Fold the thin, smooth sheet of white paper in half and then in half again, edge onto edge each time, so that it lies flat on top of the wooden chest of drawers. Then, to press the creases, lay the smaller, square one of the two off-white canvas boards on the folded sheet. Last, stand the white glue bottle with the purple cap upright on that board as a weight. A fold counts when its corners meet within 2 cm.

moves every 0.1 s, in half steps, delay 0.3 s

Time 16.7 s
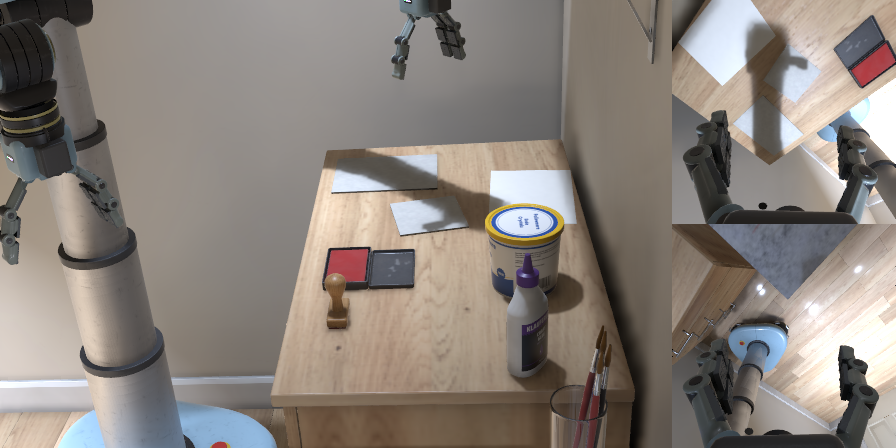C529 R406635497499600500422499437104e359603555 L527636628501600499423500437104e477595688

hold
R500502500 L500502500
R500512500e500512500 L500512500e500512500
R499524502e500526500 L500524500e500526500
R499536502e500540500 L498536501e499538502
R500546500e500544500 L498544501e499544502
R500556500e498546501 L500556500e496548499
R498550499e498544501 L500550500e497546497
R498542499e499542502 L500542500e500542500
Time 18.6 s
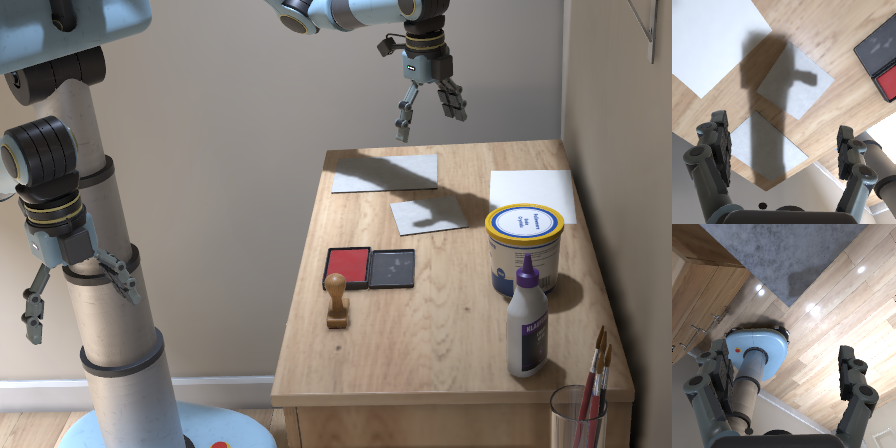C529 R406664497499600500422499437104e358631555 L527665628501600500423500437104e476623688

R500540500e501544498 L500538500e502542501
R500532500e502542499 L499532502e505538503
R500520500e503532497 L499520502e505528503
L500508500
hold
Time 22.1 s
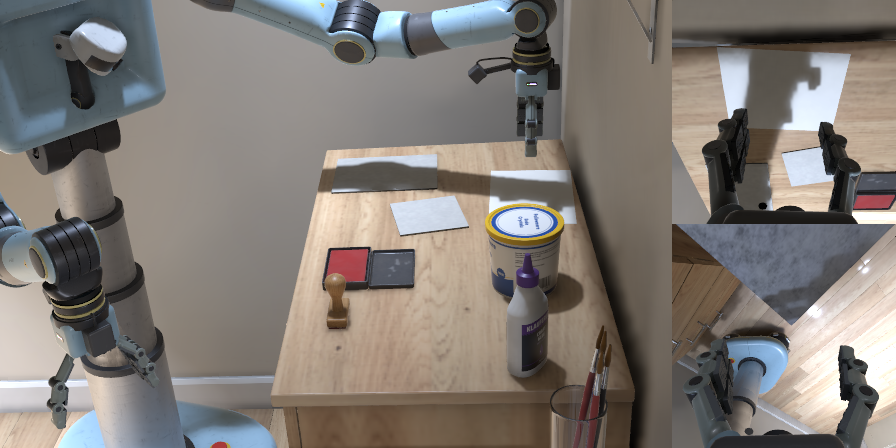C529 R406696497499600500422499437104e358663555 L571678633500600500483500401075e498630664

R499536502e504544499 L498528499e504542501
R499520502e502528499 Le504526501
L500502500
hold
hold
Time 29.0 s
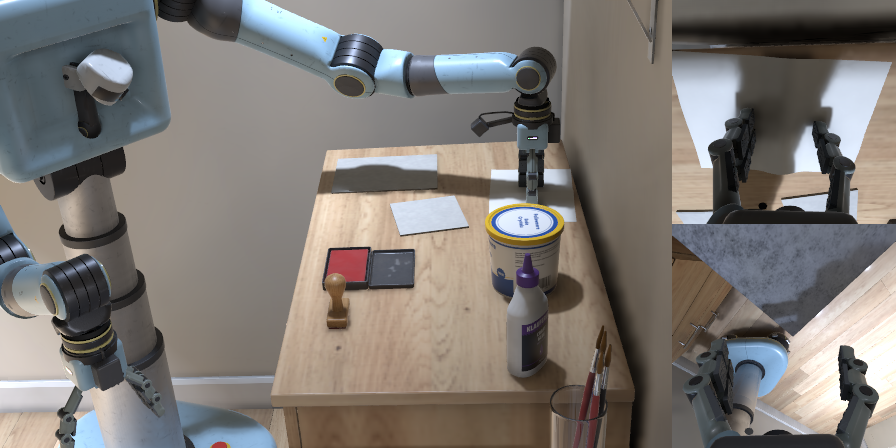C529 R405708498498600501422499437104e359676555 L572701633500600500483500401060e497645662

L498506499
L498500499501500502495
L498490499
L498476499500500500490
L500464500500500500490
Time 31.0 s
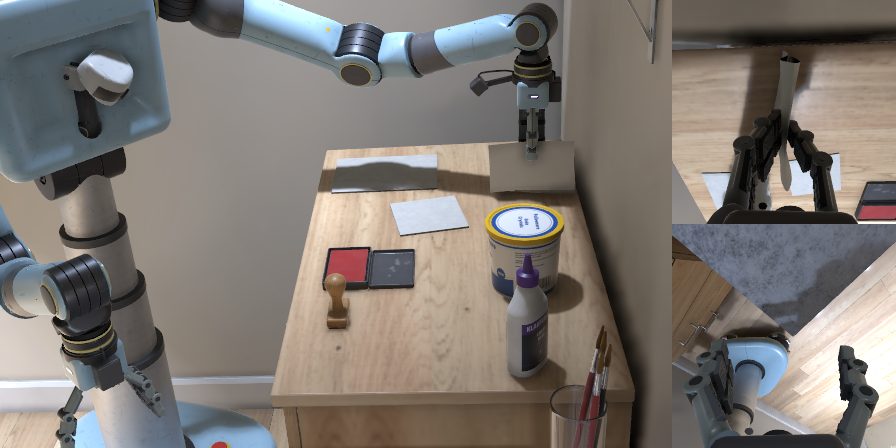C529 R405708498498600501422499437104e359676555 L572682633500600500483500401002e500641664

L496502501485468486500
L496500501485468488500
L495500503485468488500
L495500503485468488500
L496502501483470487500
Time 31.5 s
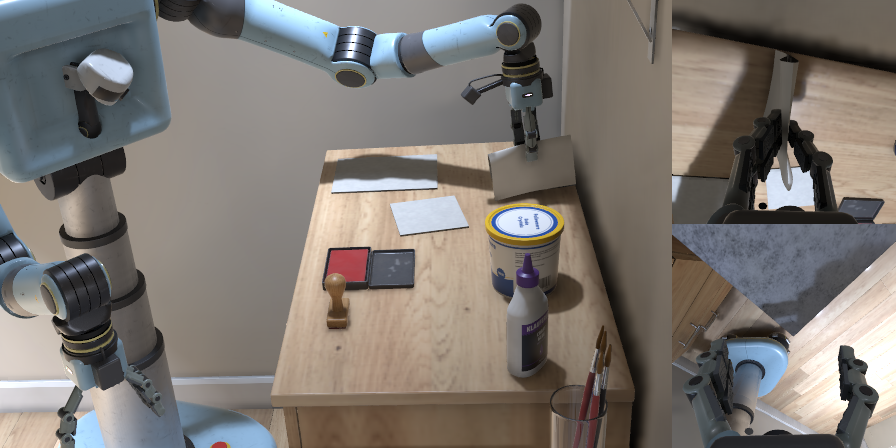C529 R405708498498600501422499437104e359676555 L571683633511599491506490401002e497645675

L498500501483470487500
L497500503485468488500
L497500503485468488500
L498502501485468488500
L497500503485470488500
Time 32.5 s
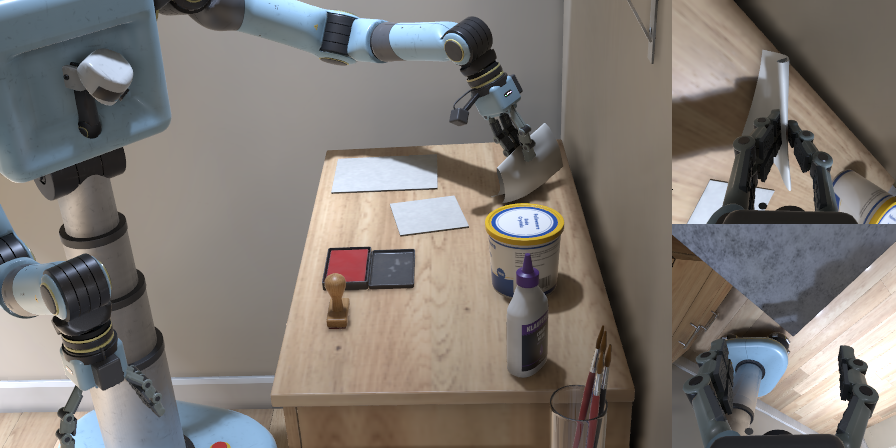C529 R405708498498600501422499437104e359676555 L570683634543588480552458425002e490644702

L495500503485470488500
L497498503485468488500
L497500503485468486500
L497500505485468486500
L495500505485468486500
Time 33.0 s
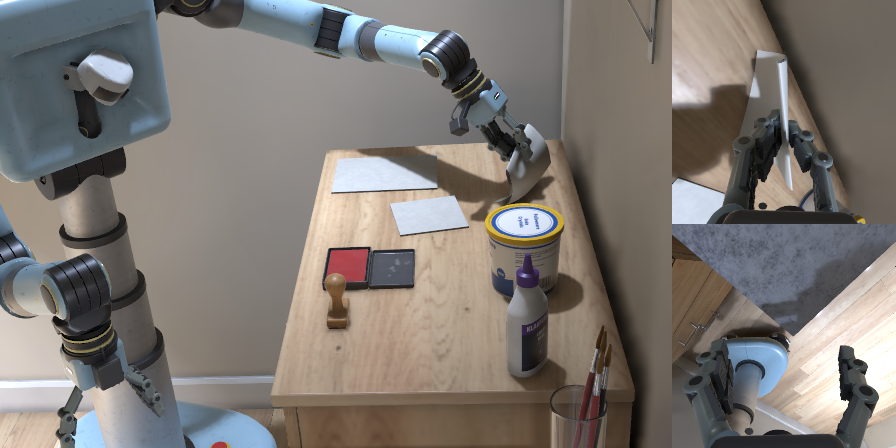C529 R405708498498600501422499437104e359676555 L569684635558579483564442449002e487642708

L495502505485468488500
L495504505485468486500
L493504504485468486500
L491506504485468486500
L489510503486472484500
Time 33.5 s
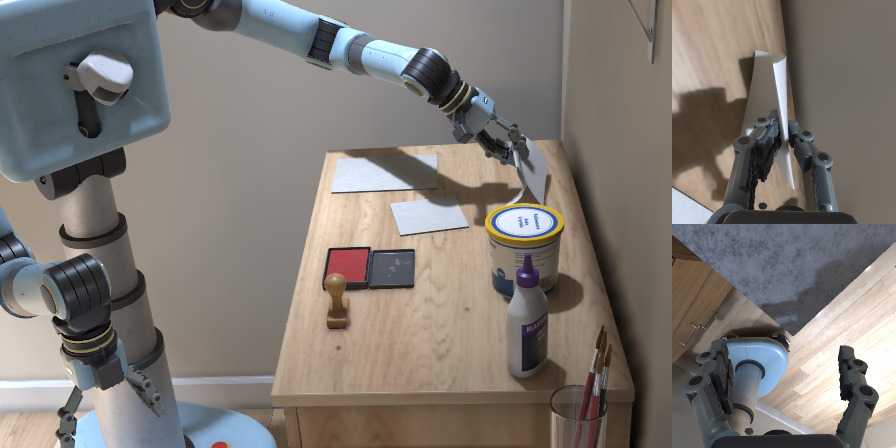C529 R405708498498600501422499437104e359676555 L568684636571570492567429477002e484648708

L479528502490480483500
L468548502496490482500
L463558500499496481500
L465556501500498484514
L479530501501500490500
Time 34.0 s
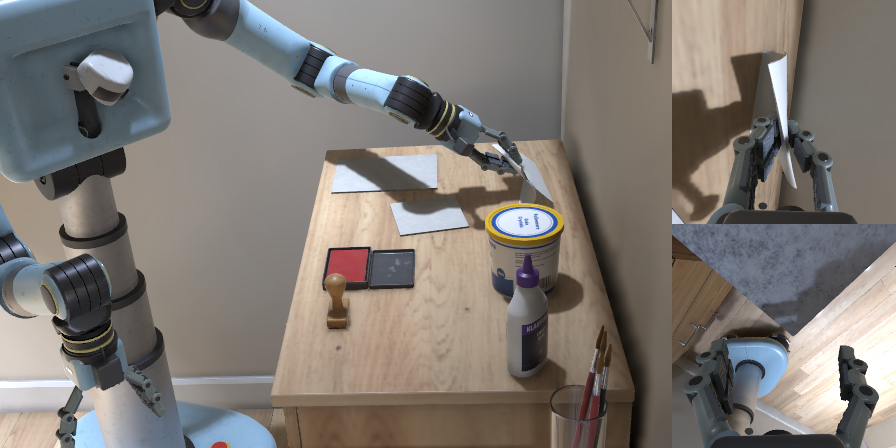C529 R405708498498600501422499437104e359676555 L564688637581558502558419501002e476659703

L496504499499500496519
hold
L502496501500500500500
hold
hold
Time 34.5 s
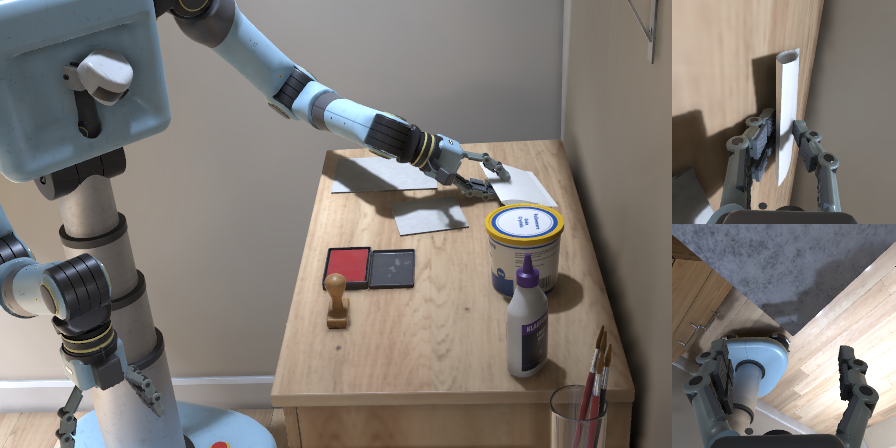C529 R405708498498600501422499437104e359676555 L559697637587550503550413502022e465669702

hold
L508492500499500510520
L514488502501500521524
L512490501500500529500
L502498501499500535516
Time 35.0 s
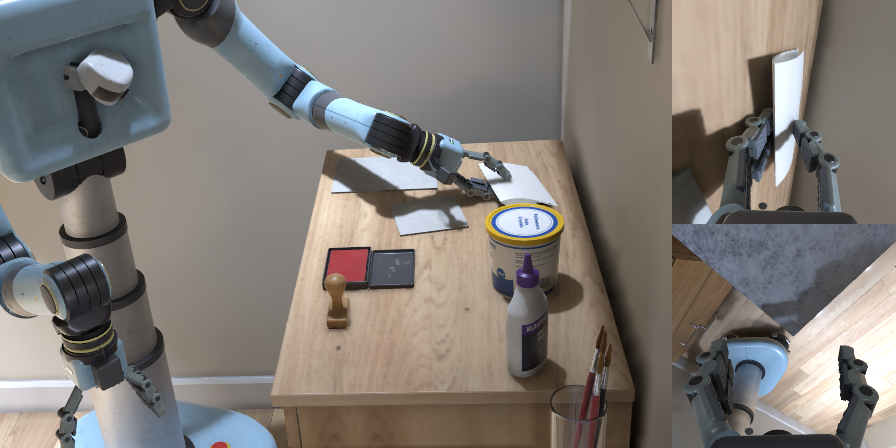C529 R405708498498600501422499437104e359676555 L559697637586551503551414502022e465669702

L488502499498500537500
L475502500499500535500
L457494499500502529500
L447490498502506523500
L459490499505516518500
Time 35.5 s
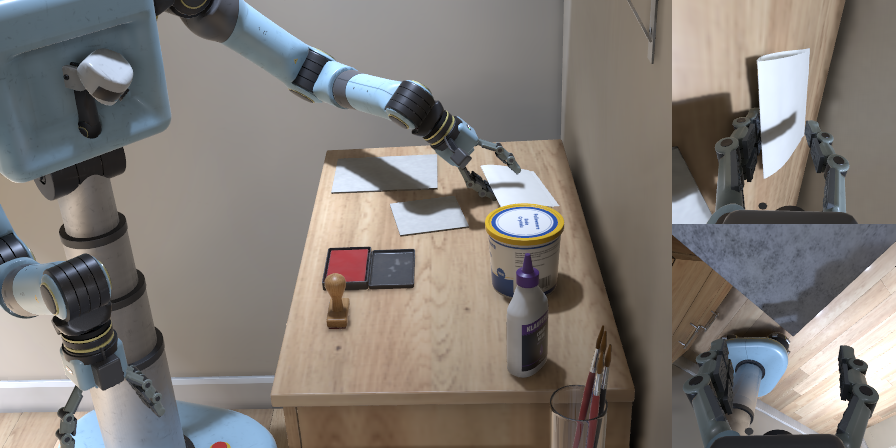C529 R405708498498600501422499437104e359676555 L559696637568573502573432502048e475661702

L479494501508528515503
L492496500509532513500
L494496498511534513504
L496494499511534513500
L498494499509534513500
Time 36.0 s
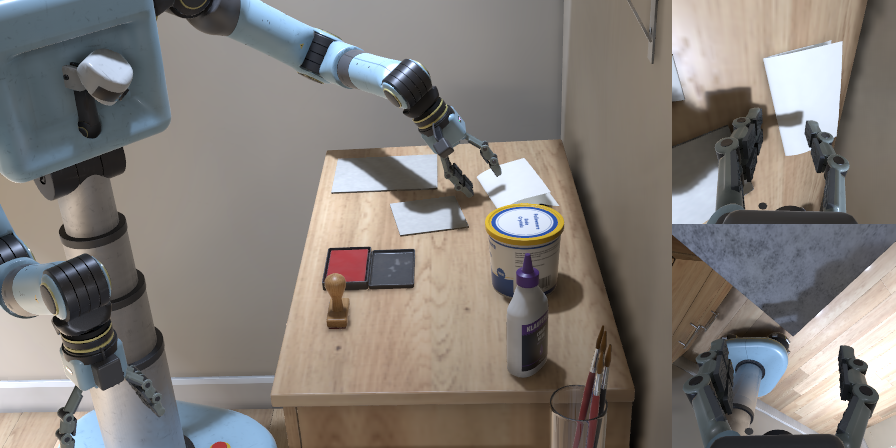C529 R405708498498600501422499437104e359676555 L550694636554584498583446488050e480654707

L498496499509534513500
L496496499509534511503
L496496499509534511500
L498496499509534511500
L498496499509534511500
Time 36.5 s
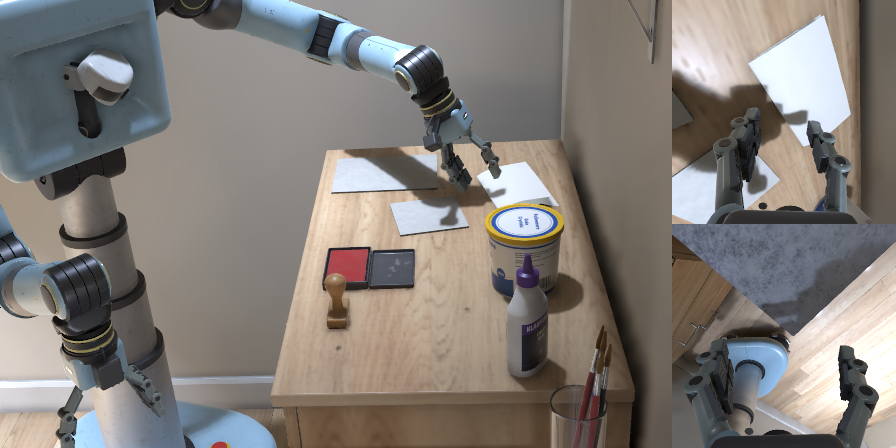C529 R405708498498600501422499437104e359676555 L549693636542590491580458457054e484646710

L498496499511534511500
L496496501511534511500
L496496499509534511504
L498496501509534511500
L498496501509534511505
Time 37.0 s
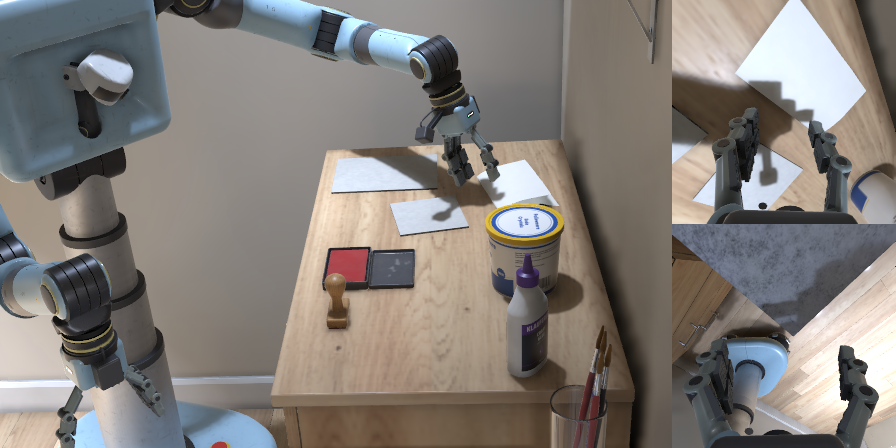C529 R405708498498600501422499437104e359676555 L549692636530595488566471431055e486644708

L498496501511534511500
L496496499511534511500
L496496499511534511500
L498496501509532511500
L498496501509532511503
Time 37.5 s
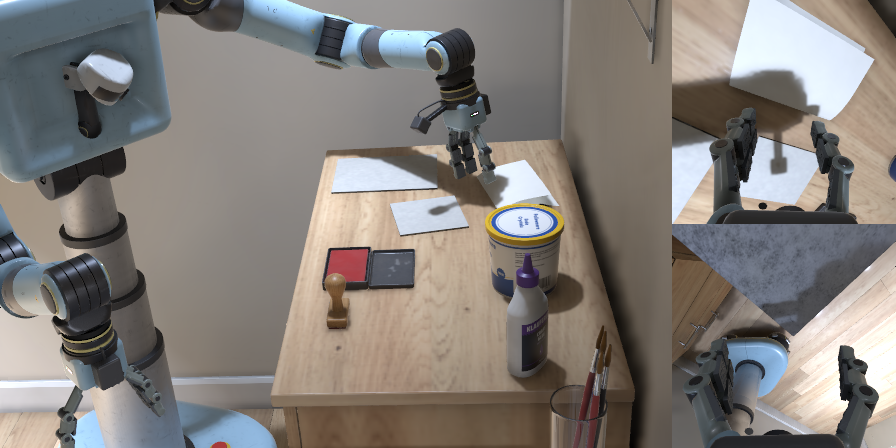C529 R405708498498600501422499437104e359676555 L548691636516598490543484411060e488646703

L498496501511534511504
L498494501511534511500
L498496501509532511500
L498498501507520506500
hold
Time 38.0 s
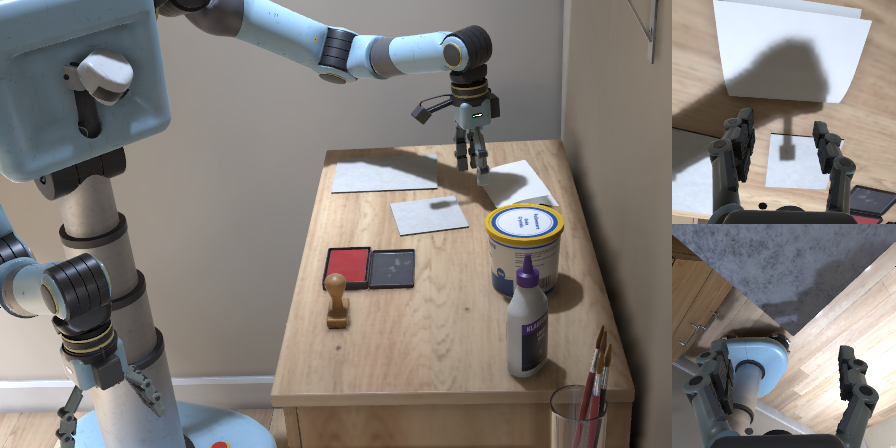C529 R405708498498600501422499437104e359676555 L547690636504600497515496401064e490650694

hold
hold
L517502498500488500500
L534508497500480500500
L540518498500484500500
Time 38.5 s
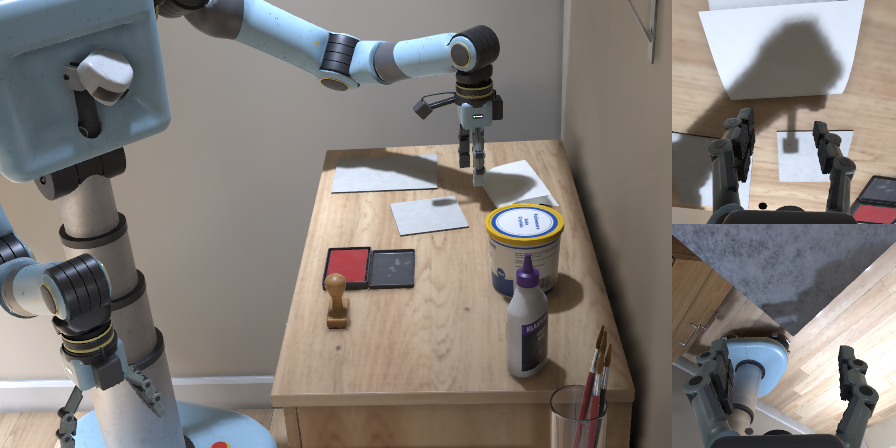C529 R405708498498600501422499437104e359676555 L547690636500600500503500400064e490652689

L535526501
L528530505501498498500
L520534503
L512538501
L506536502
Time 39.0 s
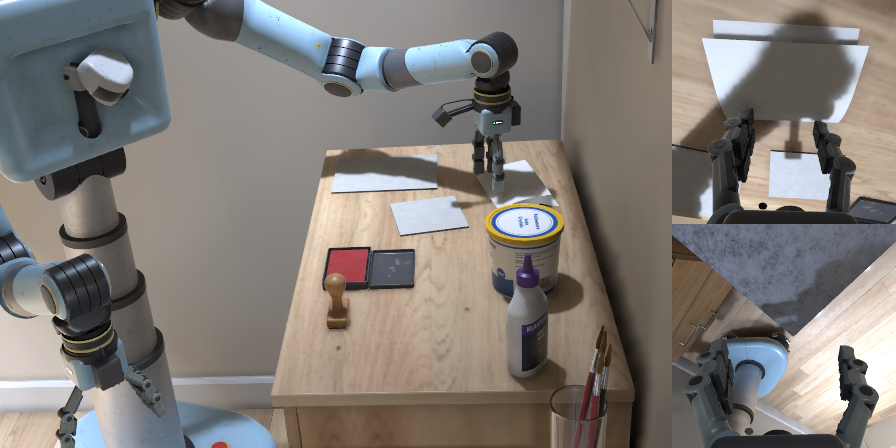C529 R405708498498600501422499437104e359676555 L555694636499600500513500401064e492652682

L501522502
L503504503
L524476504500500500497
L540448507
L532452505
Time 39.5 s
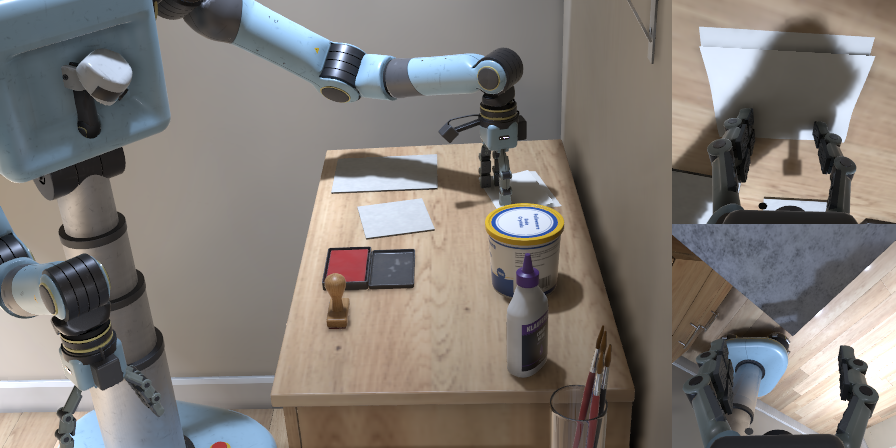C529 R405708498498600501422499437104e359676555 L558701636500600500513500401064e491654679

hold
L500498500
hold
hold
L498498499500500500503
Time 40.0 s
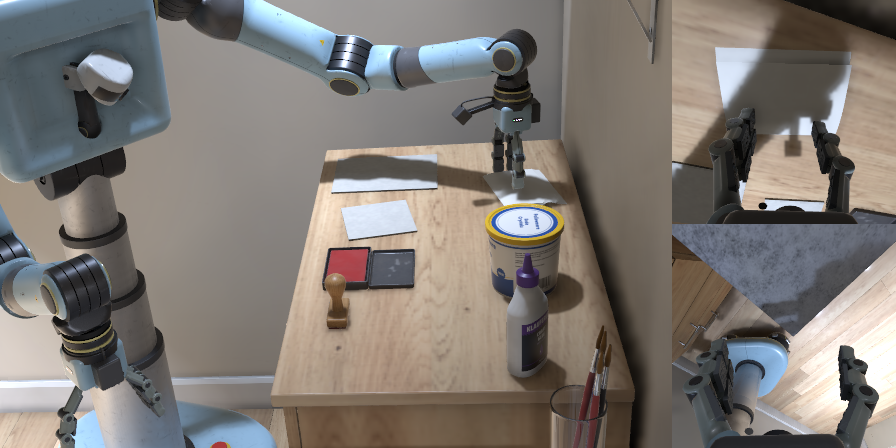C529 R405708498498600501422499437104e359676555 L564694637500600500513500401062e495649675

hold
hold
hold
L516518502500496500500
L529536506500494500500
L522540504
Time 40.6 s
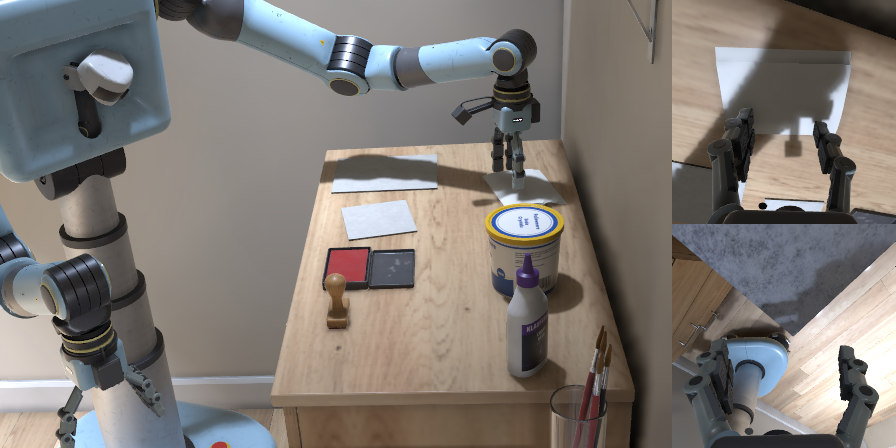C529 R405708498498600501422499437104e359676555 L564694637500600500513500401065e495650675

L508530502
L499516502
hold
L499504502500500500497
L499504502500500500509
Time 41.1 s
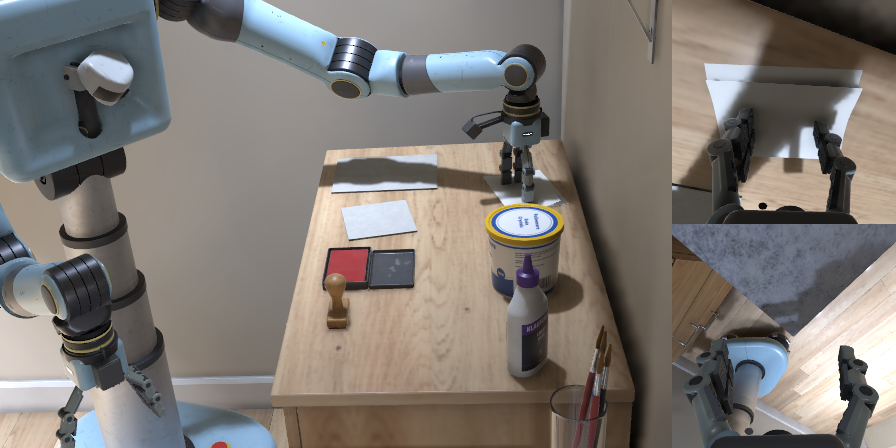C529 R405708498498600501422499437104e359676555 L568701638500600500516500401065e495649671

hold
hold
hold
L499504502502498501490
L500504500502498501490
hold
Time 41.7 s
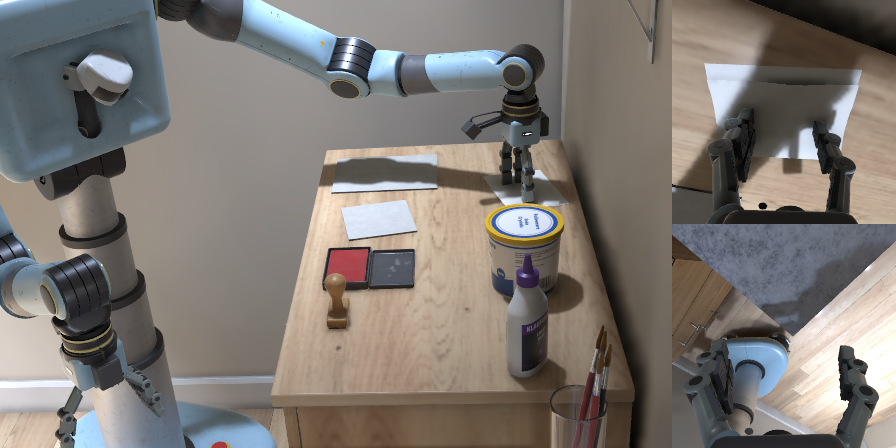C529 R405708498498600501422499437104e359676555 L568701638500600500516500401064e495649671

L499504504
L499504504500500500494
hold
hold
L499504502501500502500
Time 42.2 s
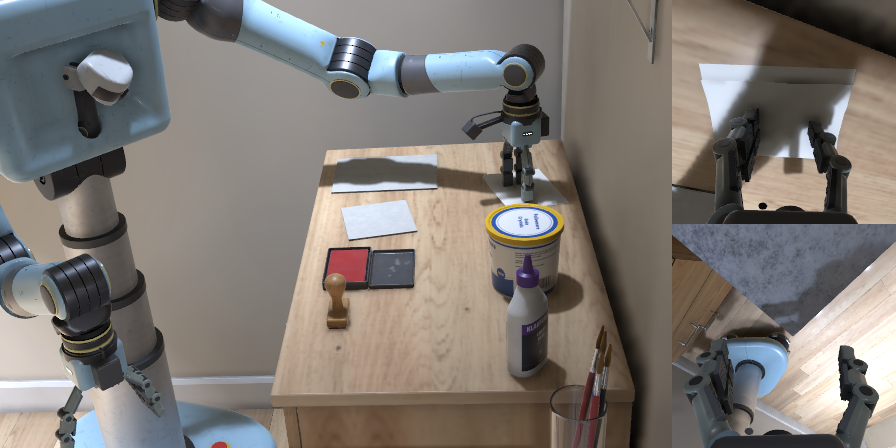C529 R405708498498600501422499437104e359676555 L568701638500600500516500401054e495649671

L499504502501500502496
hold
L498504501500500500490
L498496501500500500490
L499488502502500501490
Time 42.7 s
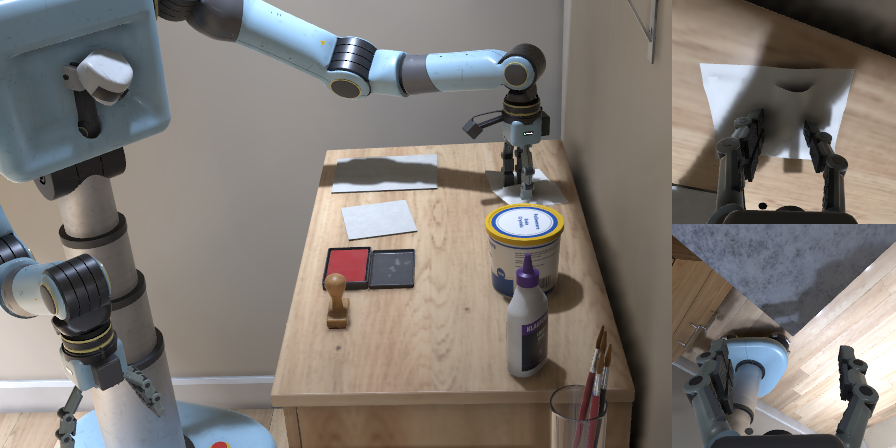C529 R405708498498600501422499437104e359676555 L568701638500600500516500401045e495649671

L499478502502500501490
L500472500500500500490
L500470500500500500490
L500470500500500500475
L499472502
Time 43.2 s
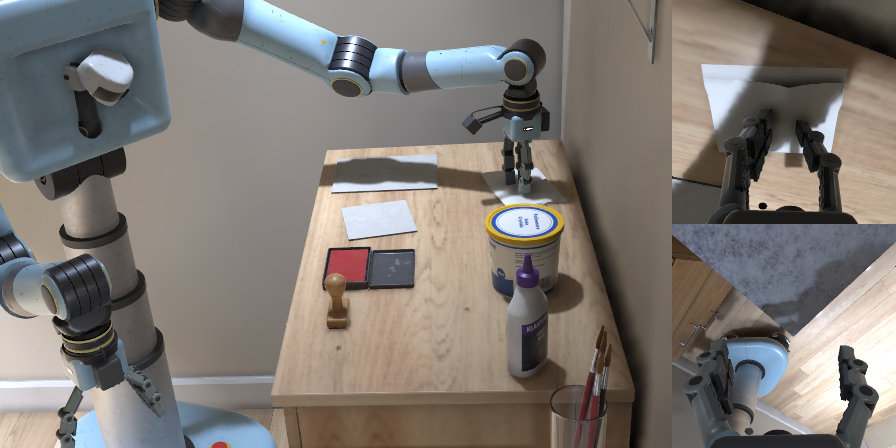C529 R405708498498600501422499437104e359676555 L568698638500600501516501401025e496649671

L499476502
L499476502
L498476499
L498484499
L500494500
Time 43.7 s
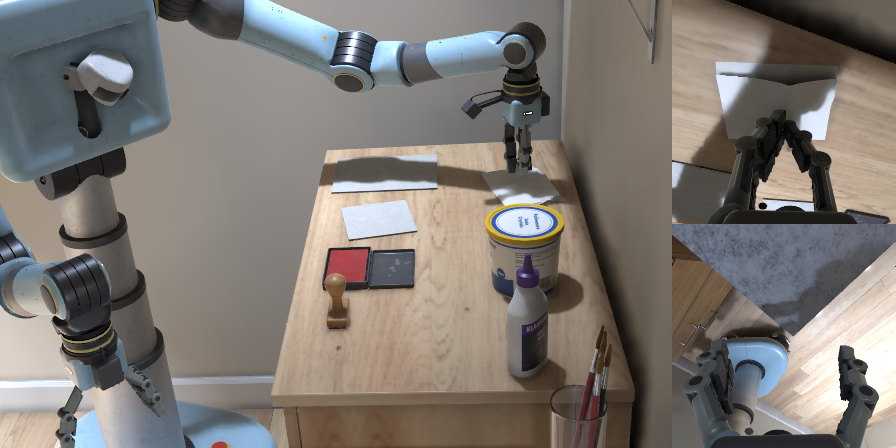C529 R405708498498600501422499437104e359676555 L568691638500600500516500401000e497647672

hold
hold
L498508501500498500540
L497518505500496500540
L498524506500496500540
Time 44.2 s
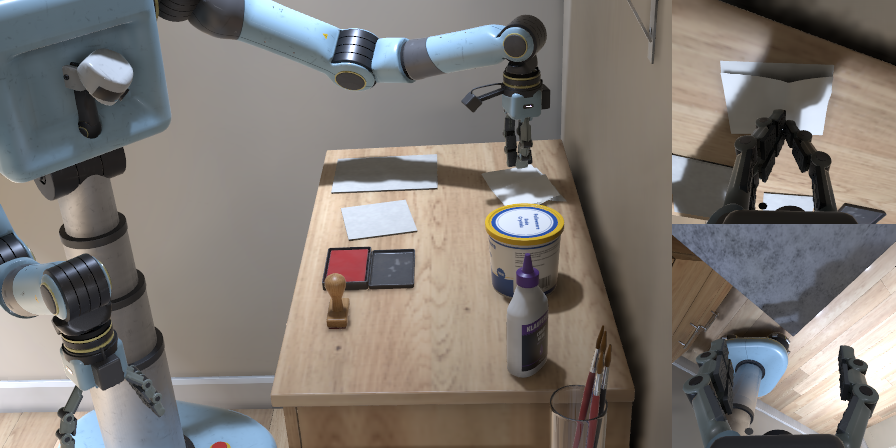C529 R405708498498600501422499437104e359676555 L568688638500600500516500401000e497646672

L500524506500498500540
L498524506500500500540
L498524508500500500536
L498524506
L498526506
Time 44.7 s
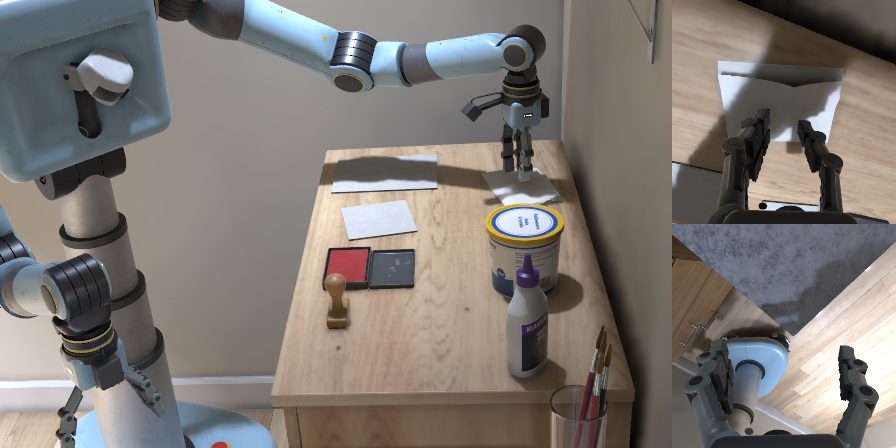C529 R405708498498600501422499437104e359676555 L568693639500600501518501402040e497647673

L499528502
L499526502
L500516500
hold
L499506502500500500497
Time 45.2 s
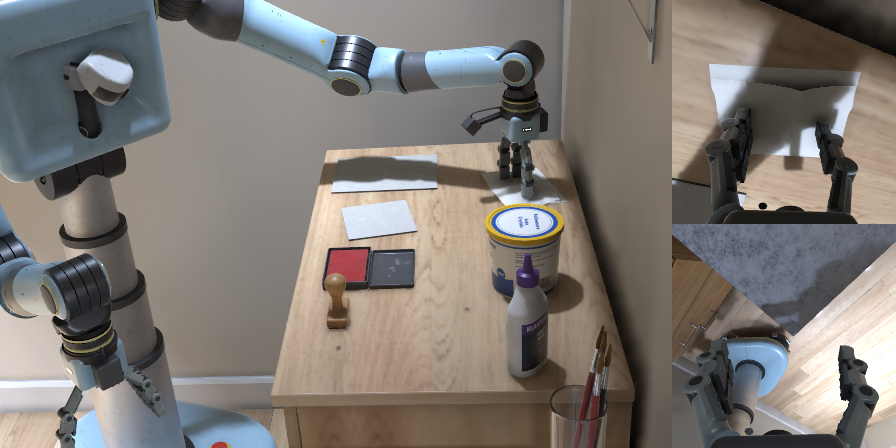C529 R405708498498600501422499437104e359676555 L567701640499600500518501402069e495649673

L499506502500500500509
hold
hold
L499506502500500500490
hold
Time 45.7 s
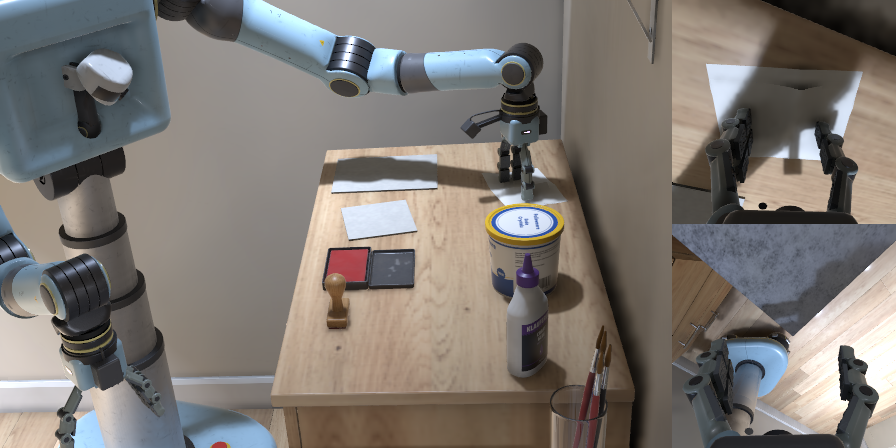C529 R405708498498600501422499437104e359676555 L567701640500600500518500402068e495649673

L499506502499500502510
L498508501501500502507
hold
hold
hold
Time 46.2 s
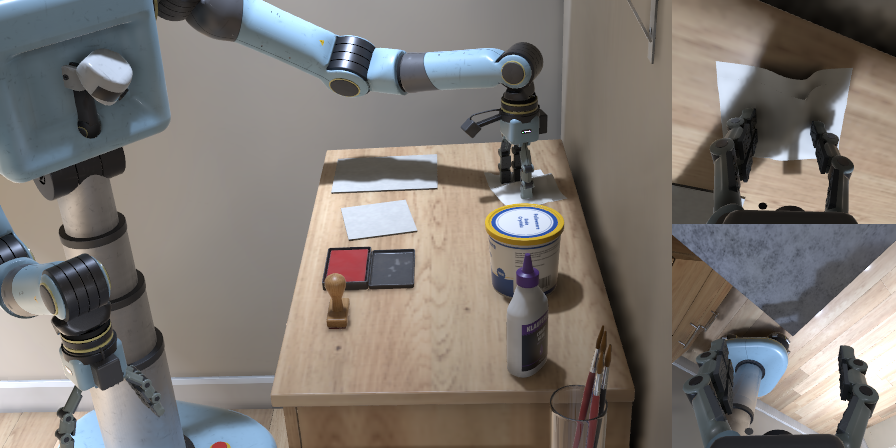C529 R405708498498600501422499437104e359676555 L568701640500600500518500402061e495649674

L499506502500500500492
hold
L498506501
hold
L498506501499500502494
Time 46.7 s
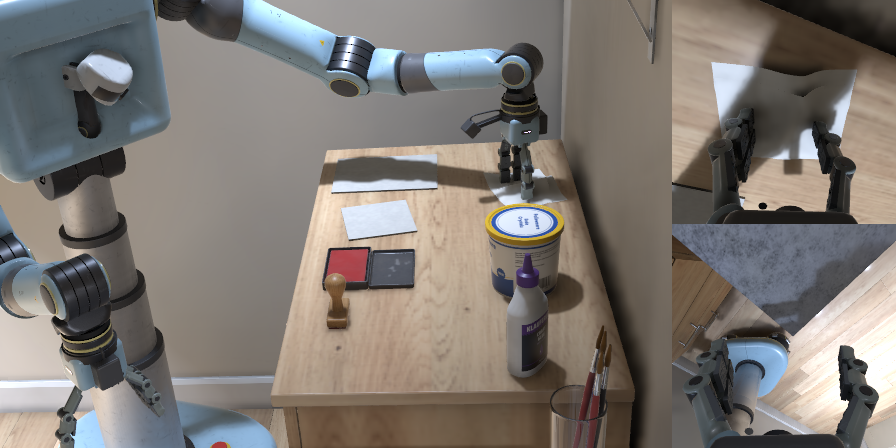C529 R405708498498600501422499437104e359676555 L568701640501600500518500402061e495649673

hold
hold
hold
L499506502502500501493
hold
L498506501501500502490
